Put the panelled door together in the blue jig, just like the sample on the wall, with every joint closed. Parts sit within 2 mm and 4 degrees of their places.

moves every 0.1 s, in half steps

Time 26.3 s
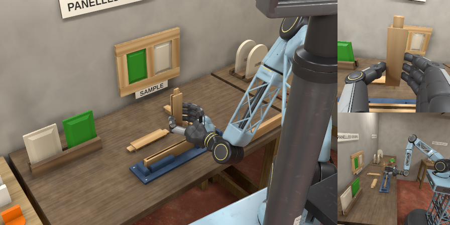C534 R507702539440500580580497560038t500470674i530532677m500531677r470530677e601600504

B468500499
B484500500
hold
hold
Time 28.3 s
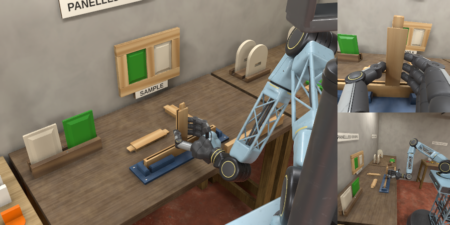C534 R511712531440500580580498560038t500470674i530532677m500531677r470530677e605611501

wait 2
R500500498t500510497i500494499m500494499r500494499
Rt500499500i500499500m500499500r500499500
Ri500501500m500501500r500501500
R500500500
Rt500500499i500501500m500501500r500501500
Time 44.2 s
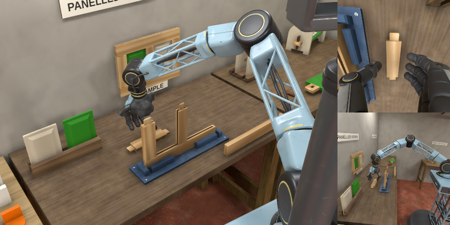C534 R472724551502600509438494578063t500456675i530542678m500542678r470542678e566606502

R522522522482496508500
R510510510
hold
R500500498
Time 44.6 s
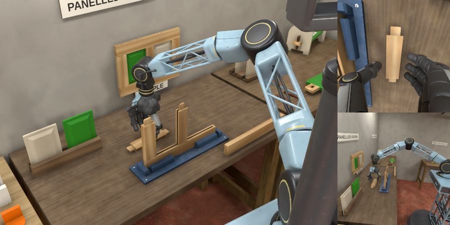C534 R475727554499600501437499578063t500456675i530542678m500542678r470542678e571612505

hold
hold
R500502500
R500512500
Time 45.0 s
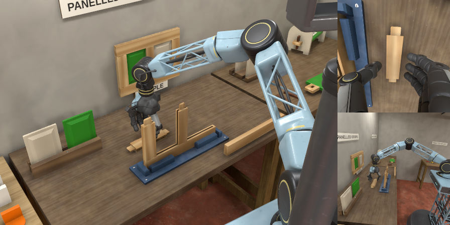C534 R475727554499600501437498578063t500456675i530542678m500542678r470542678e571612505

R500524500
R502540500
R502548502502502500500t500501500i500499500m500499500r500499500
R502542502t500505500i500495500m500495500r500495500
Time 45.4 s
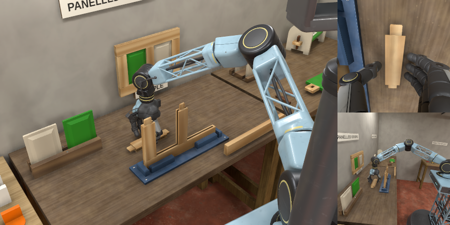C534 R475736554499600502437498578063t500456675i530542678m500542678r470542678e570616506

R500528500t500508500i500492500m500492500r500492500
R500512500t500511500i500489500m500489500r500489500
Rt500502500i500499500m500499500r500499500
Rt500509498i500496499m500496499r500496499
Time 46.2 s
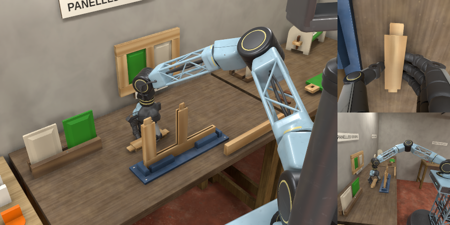C534 R475738554499600502438498578044t500466675i530534677m500534677r470534678e569618506

R504488502500502504500
R510480504500506506500
R526468512502516516500r500487497
R542458520504528526500
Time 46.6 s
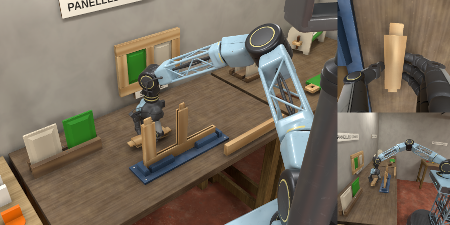C534 R478733556491600504444492583044t500466675i530533677m500533678r470533678e575615506

R558452525504536536500e612450479
R562454527504540542500e624456473
R566454529504542544500e636468467
R568452529502542546500e636482465
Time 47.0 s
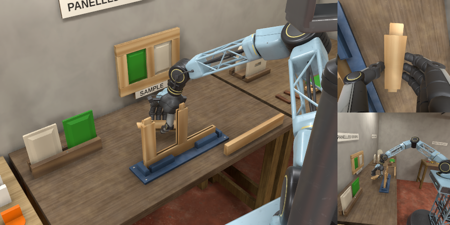C534 R490723562465593513475477594044t500466675i530533677m500533678r470533678e600607501

R572448529502540548500e636490459
R570446527502538550500e634496453
R574446523502538552500e628500447
R574446517502538552500
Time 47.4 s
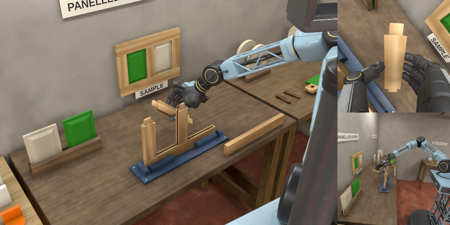C534 R504711568441575528511473596044t500466675i530533677m500533678r470533678e626604491

R570450511504536550500
R564458505506532546500
R556466499506528542500
R552472494508526540500e536478464
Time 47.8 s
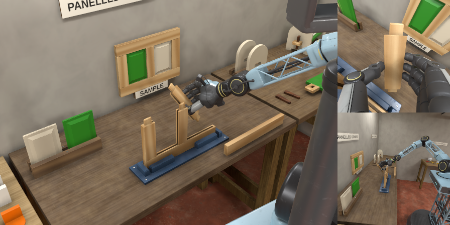C534 R517702569428553546540478589044t500466675i530533677m500533678r470533678e641599480

R552476488508526540500
R556480479510528540500
R560488471512530542500e546524478
R560496463514532544500e562556481
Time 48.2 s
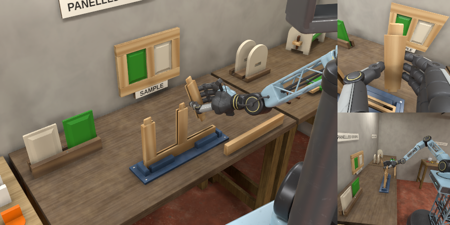C534 R529698565428527564563487577044t500466675i530533677m500533678r470533678e648598474

R560504457514532542500e572584483
R556508452514528538500e572600483
R546510456512522532500e560598485
R532510466510516524500e544578490
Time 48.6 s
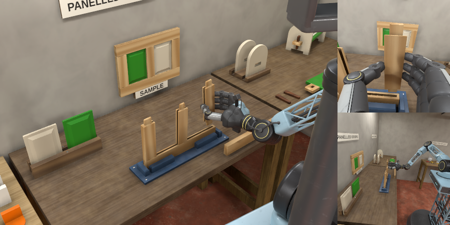C534 R540698556438504578578499562044t500466675i530533677m500533678r470533678e662615470

R516508480506510514500e526552494
hold
hold
hold
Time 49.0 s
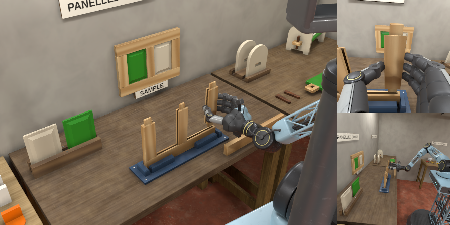C534 R542699555440500580580501560044t500466675i530533677m500533678r470533678e665622470

hold
R500504502
R502510502
R502516504
R500518502
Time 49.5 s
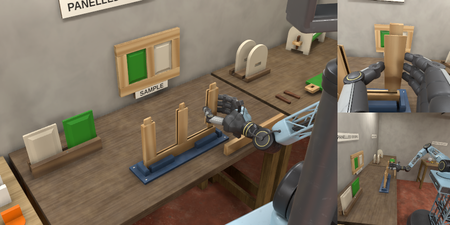C534 R542701555440500580580501560044t500466675i530533677m500533678r470533678e665623470

R500520502
R500522500
R500524500e500528506
R500522500502502498500e504526504
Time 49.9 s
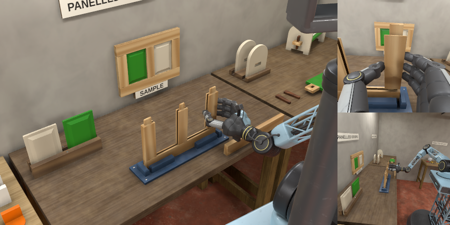C534 R542705555440500580580501560044t500466675i530533677m500533678r470533678e665628471

R500516500e498518506
R500510498500500500500
hold
R502502500
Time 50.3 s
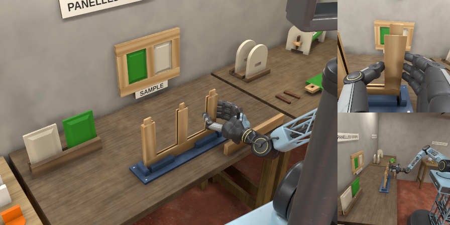C534 R542708555440500580580500560044t500466675i530533677m500533678r470533678e665630472

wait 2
R500500500t500517495i500491498m500490497r500491498
Rt500506499i500497500m500497500r500497500
R500498500t500499500i500501500m500501500r500501500
hold
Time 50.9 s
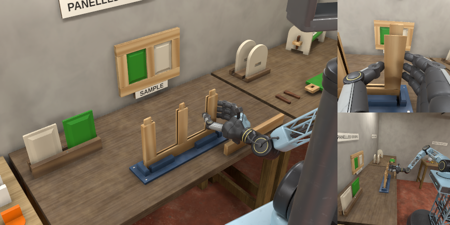C534 R542708555440500580580500560046t500464675i530534678m500534678r470534678e665630472

Ri500501500m500501500r500501500
Rt500499500m500501500
Rt500497500i500503500m500503500r500503500
R502500496t500498500m500502500
R508500488t500495500i500505500m500505500r500505500
R514496476500498498500t500495500i500504500m500505500r500505500
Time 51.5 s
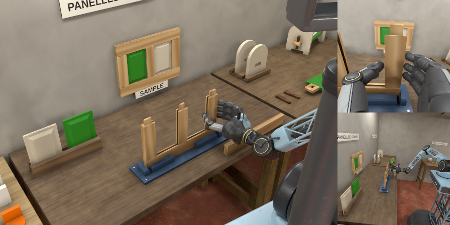C534 R543708554440500580580500560053t500461675i530538678m500537678r470538678e666630471

R514486462498492496500e518466472
R506472454498482492500t500503500i500497500m500496500r500497500e516444464
R492458452498474486500t500507500i500493500m500492500r500492500e510416460
R480448456496468482500t500511500i500490500m500489500r500489500
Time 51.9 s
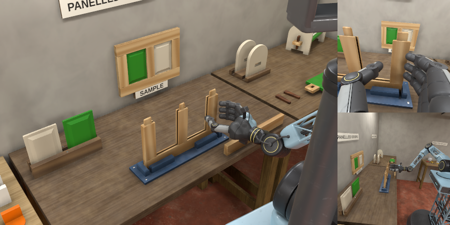C534 R544702545432505573573496568053t500461675i530537678m500537678r470538678e669618465

R470444460496462480500t500511500i500488500m500489500r500488500
R462440466496460480500t500503500i500498500m500498500r500498500
R456440474494460482500i500500501m500499500r500499500
R452442480494460482500t500501500i500499500m500498500r500498500
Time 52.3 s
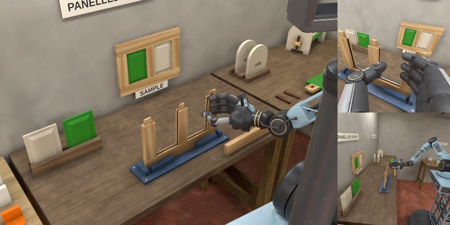C534 R536691537417517553552490585039t500468675i530530678m500530678r470530678e664598458

R450444488496462482500t500501500i500499500m500499500r500499500
R444444497496462484500t500510498i500494499m500495499r500495499
R432444505496462484500t500500501i500498500m500498500r500498500
R420446511496464484500t500502501i500497500m500498500r500498500
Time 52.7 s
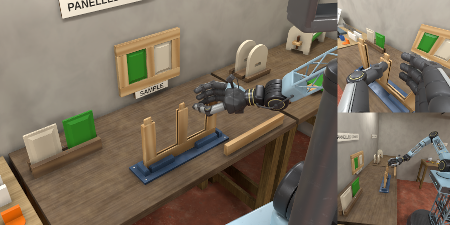C534 R524680536408529528525488596030t500472675i530527678m500526678r470526678e650580459

R414452519498468486500t500506499i500496499m500496499r500496499e384434535
R414456525498470486500t500501500i500499500m500499500r500499500e390454537
R414462531498474486500e392466537
R408468533500478486500e392476537
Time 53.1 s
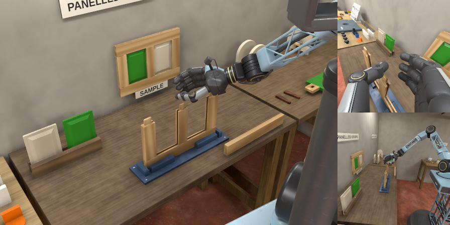C534 R507671540408539507502489599028t500474675i530525678m500525678r470525678e626568467

R402474535502480486500e396486537
R404480539504484486500e398490535
R404484537504486484500
R402490533506490482500
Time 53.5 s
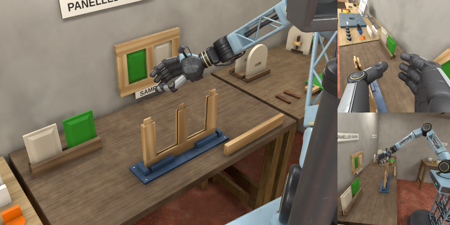C534 R487667547413549495488488598029t500473675i530525678m500525678r470525678e604566474

R402496531508492480500e418510527
R400502529510492478500e434524533
R392508525512492474500e428528535
R386514519514492470500e410524531
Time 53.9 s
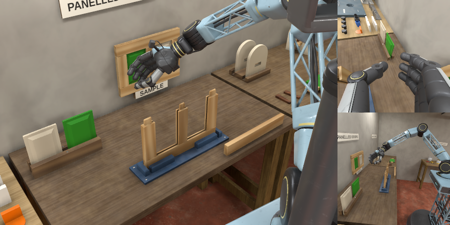C534 R466668553423563493478485596029t500473675i530525678m500525678r470525678e587570481

R384518509516490468500e394522521
R392522503516490466500e386518511
R396526493516490464500e382520505
R398530485518490462500e380524501
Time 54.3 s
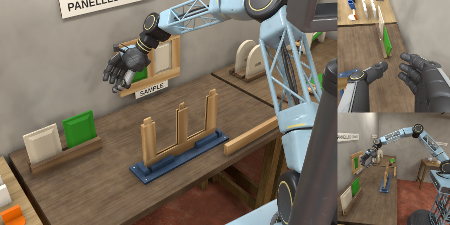C534 R443673554441580494466482592029t500473675i530525678m500525678r470525678e564575485

R402534475518488460500e378532497
R404536469516486458500e376542495
R408540461516486458500e376552495
R414542457516486458500e378560491
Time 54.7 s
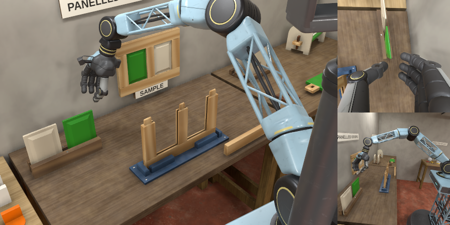C534 R423681549466594499452484586029t500473675i530525678m500525678r470525678e539585485

R424540453514486460500e378558479
R434536455512486464500
R452528462508488472500
R470520474506492480500
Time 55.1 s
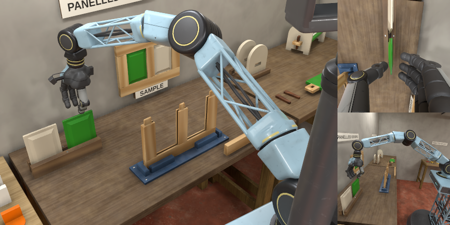C534 R410688540491599505441490580029t500473675i530525678m500525678r470525678e515596480

R488510488504496490500
R496504496
hold
hold
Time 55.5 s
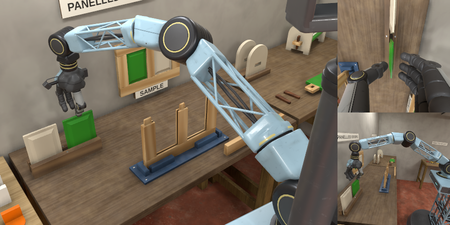C534 R408690539495600507439492579029t500473675i530525678m500525678r470525678e511598478

R502508498
R502520498
R504536498
R504550500498500498500
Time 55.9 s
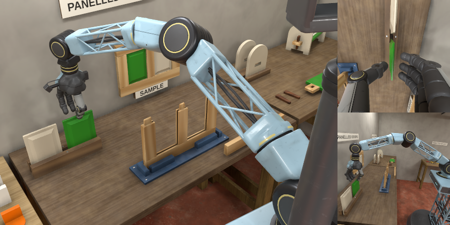C534 R408693538495600507439492579029t500473675i530525678m500525678r470525678e511599478

R504560500
R502564500
R500558498
R500548498t500501500i500499500m500499500r500499500
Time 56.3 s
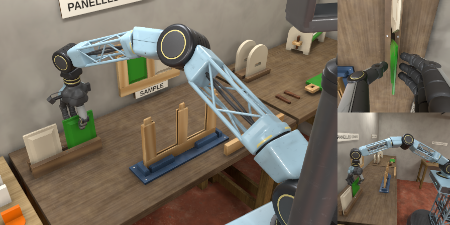C534 R409706538496600505439493579029t500473675i530525678m500525678r470525678e509604480

R500536500t500504500i500495500m500496500r500496500e500520510
R500520502
Rt500504500i500495500m500496500r500496500
R500500498t500504500i500495500m500496500r500496500
